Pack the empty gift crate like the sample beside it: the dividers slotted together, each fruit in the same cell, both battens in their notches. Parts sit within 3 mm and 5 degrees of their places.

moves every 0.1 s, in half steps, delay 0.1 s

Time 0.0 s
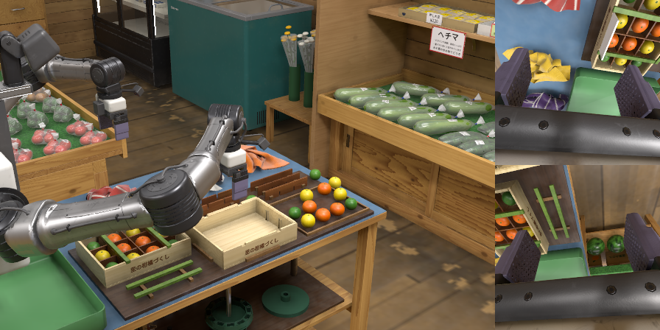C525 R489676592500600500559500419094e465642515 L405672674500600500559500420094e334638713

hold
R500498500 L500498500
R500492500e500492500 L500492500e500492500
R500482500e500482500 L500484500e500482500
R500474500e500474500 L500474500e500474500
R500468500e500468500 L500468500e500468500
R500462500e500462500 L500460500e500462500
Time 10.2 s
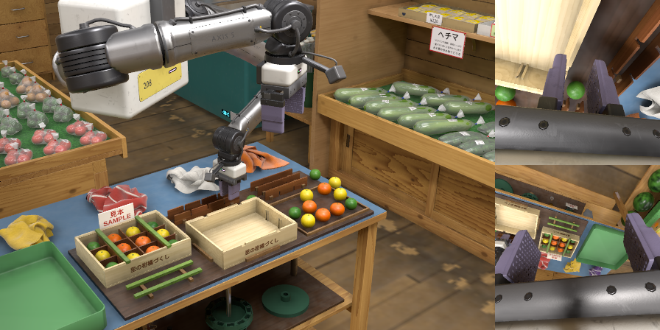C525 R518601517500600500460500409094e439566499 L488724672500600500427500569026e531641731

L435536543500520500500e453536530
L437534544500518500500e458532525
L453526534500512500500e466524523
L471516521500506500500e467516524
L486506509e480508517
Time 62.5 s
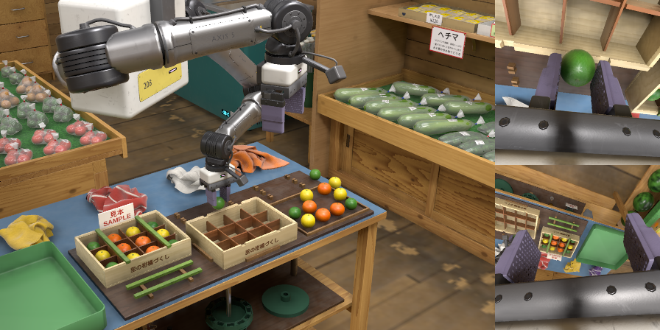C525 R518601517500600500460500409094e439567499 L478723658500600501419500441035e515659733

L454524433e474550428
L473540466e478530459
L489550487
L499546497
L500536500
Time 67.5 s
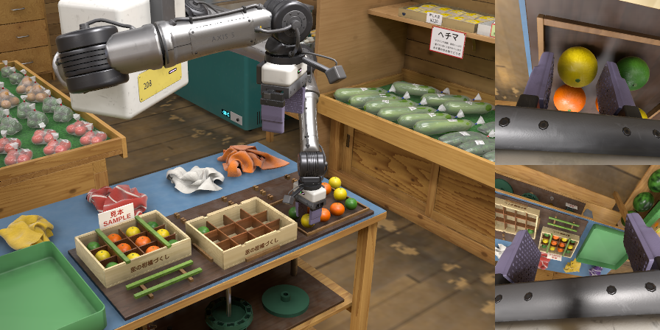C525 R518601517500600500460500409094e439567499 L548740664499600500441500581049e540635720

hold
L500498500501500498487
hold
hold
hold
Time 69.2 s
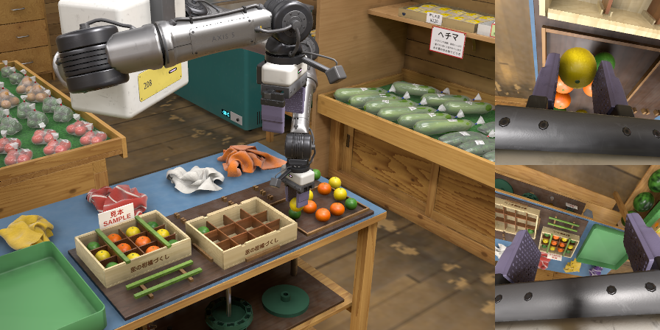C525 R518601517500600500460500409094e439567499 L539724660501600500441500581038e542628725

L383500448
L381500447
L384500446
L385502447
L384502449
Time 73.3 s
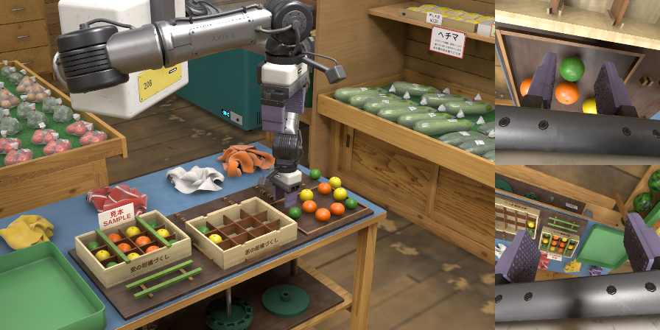C525 R518601517500600500460500409094e439567499 L530729671500600500441500581044e538628731

L535510525
L515506510
hold
L500500500
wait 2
L498514499
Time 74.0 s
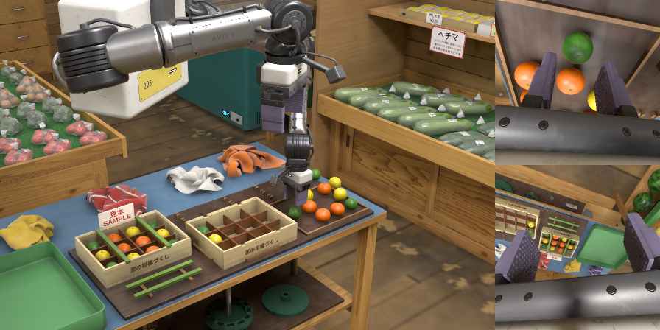C525 R518601517500600500460500409094e439567499 L539731677500600500441500581044e538626734

L498530499
L498536499
L500534500
L500528500
L500520500
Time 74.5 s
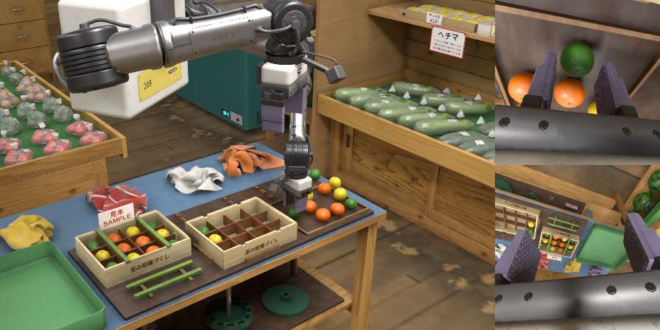C525 R518601517500600500460500409094e439567499 L539738677500600500441500581044e537631731

hold
hold
L502500501500500500489
hold
L500500500
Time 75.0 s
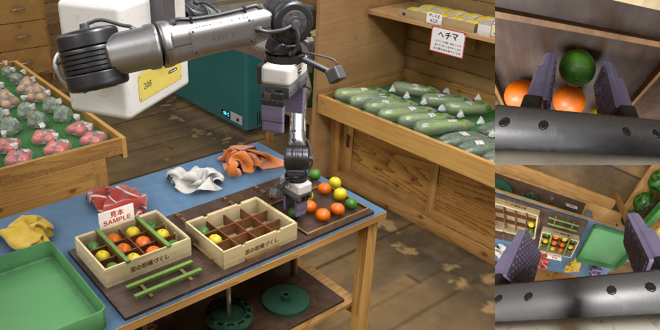C525 R518601517500600500460500409094e439567499 L539741677500600500441500581044e537632730

hold
hold
hold
hold
hold
L500484500
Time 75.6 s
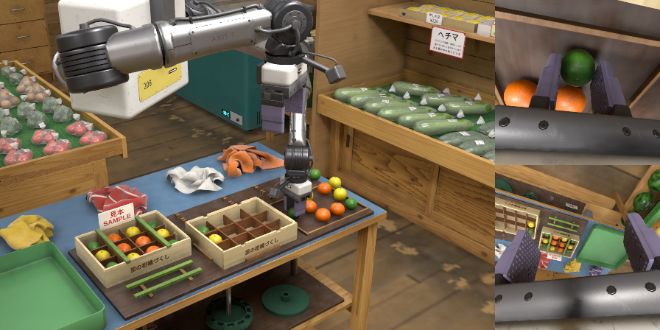C525 R518601517500600500460500409094e439567499 L539741677500600500441500581035e537632730

L500464500
L497438496e505464521
L489424487e507456522
L467434463e510474503
L444456439500500500500e512502477
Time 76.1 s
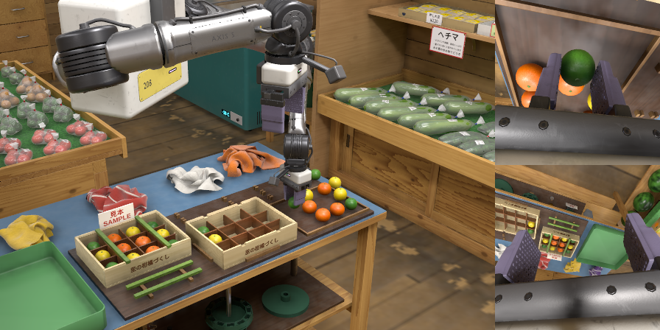C525 R518601517500600500460500409094e439566499 L538729676500600500441500581035e538625734

L426478417e513528448
L417494408e513544428
L414500406e510552415
L412500405e504554410
L414500406e498554404
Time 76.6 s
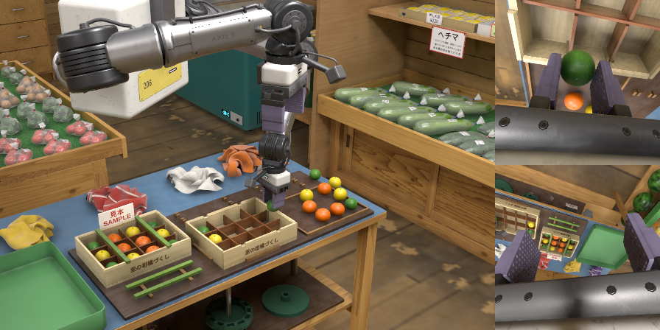C525 R518601517500600500460500409094e439567499 L519723655500600500441500581035e541633720

L414500406e492554399
L414500406e483554394
L419502408e475550397
L430512423e470544410
L445524440
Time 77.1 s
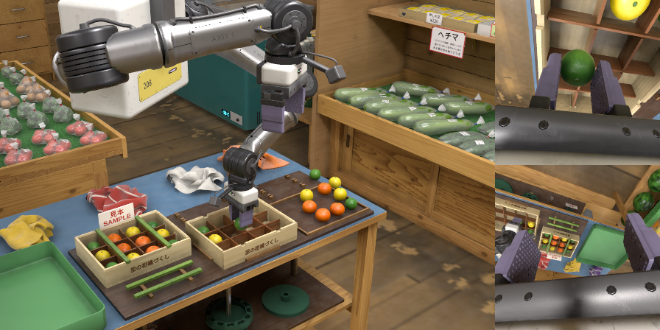C525 R518601517500600500460500409094e439566499 L497723632500600500441500581035e538647693

L468538466
L487550486
L498548499
L502536501
L500520500
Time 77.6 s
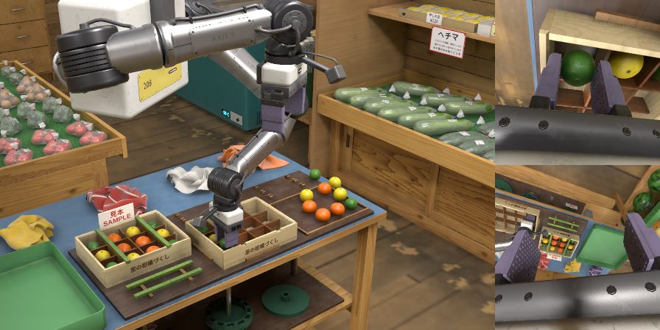C525 R518601517500600500460500409094e439567499 L487733621500600500441500581035e531655682

hold
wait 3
L500500500500500500504
hold
hold
hold
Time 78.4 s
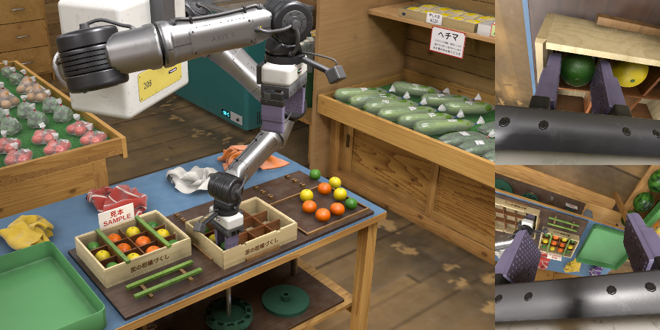C525 R518601517500600500460500409094e439567499 L487736621500600500441500581035e530657682

hold
hold
L500482500
L504464502
L513448509
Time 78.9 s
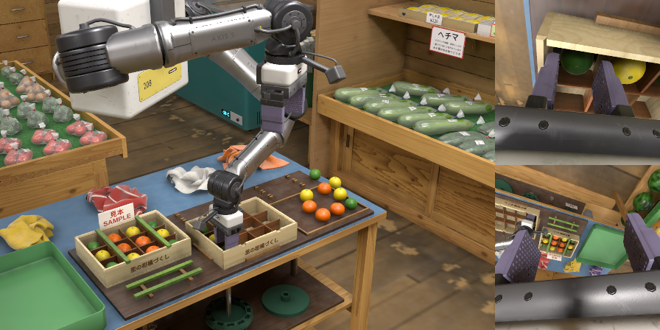C525 R518601517500600500460500409094e439567499 L487733621500600500441500581039e530656682

L524444524500498500500
L548462547500488500500
L571486568500478500510e527462582
L586500583500468500500
L591504585500460500500
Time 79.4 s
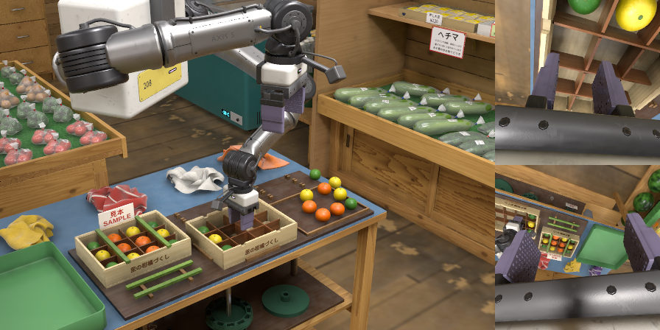C525 R518601517500600500460500409094e439567499 L500724632500600500432501574039e537648695

L592504588502454501500
L592504588502450501500
L594504587501446498500
L592506588501444498500
L592506588500442500500e485466573
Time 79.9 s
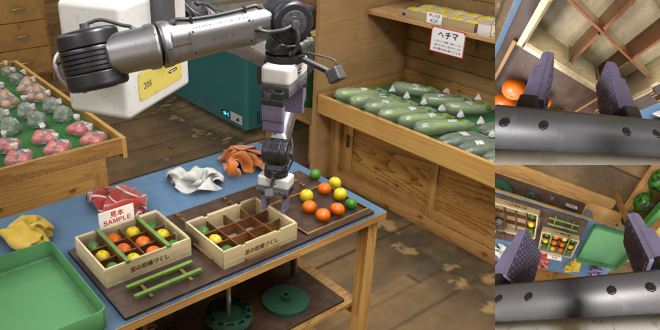C525 R518601517500600500460500409094e439567499 L525725656500600500407500535049e537638723

L593504586500440500500e485464564
L593502586500442500500e482472556
L592504588500442500500e484474548
L592506588500444500500
L593504586501448498500
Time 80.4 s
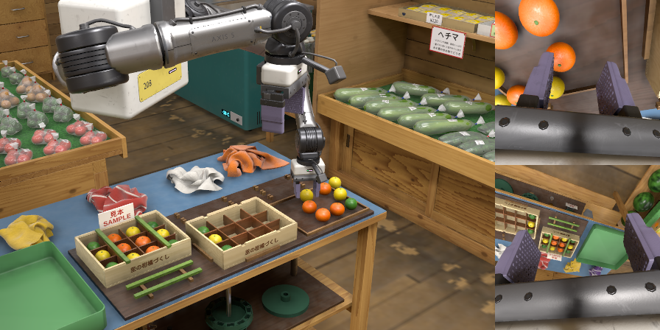C525 R518601517500600500460500409094e439567499 L550727680499600500402499481049e532630740

L593506586501454498500
L587510584500458500500
L578514575500466500500
L565514561501476498500
L546512542501486498500
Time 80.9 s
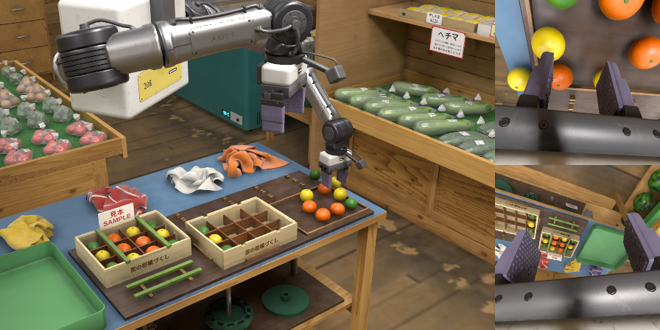C525 R518601517500600500460500409094e439567499 L574729702499600500417500445049e530628745

L529510526500494500500
L511506513500498500500
L503502504
hold
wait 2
L501514498e506504489
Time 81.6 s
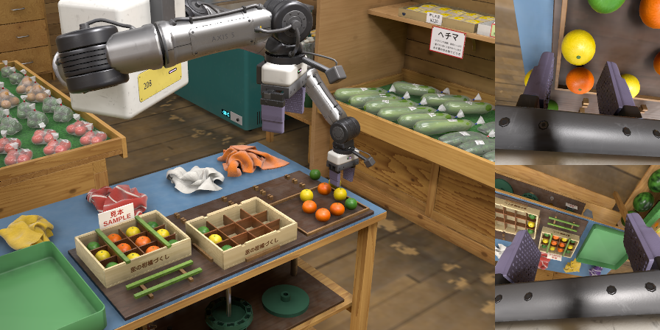C525 R518601517500600500460500409094e439567499 L579731707500600500419500441049e530630743

L499528497e505512482
L499536497e501520480
L499536502e500522482
L500528500
L500518500
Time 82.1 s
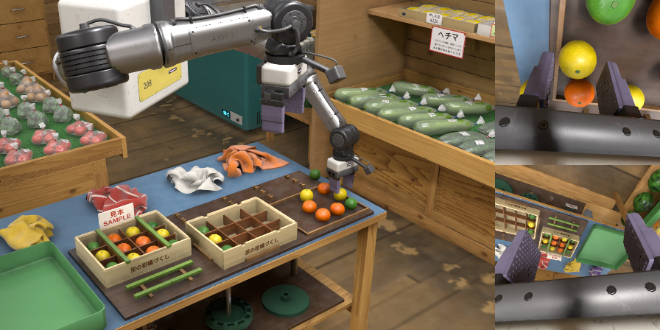C525 R518601517500600500460500409094e439567499 L579738707500600500419500441049e531634739

L500510500
hold
hold
L500498500500500500487
hold
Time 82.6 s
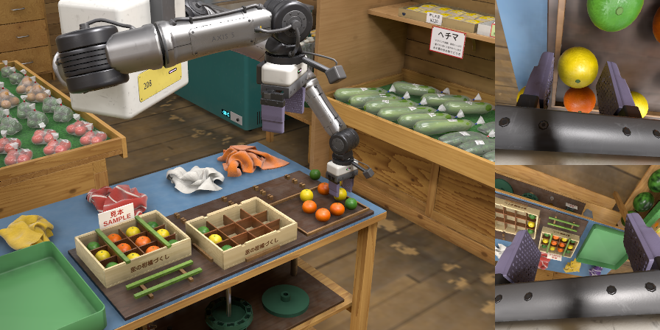C525 R518601517500600500460500409094e439567499 L579740707500600500419500441049e531635738

hold
hold
hold
hold
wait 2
L500482500
